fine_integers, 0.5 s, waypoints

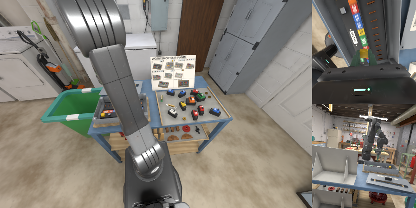R 454 109 131, 0 -1 -100, 97 -25 0, 22. Camera -91 -14 667, 66 -12 -74, -18 -98 0
45423,10881,13132,24752,19215,-158,2248

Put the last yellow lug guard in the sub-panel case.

42738,24091,12281,22965,21446,-113,47
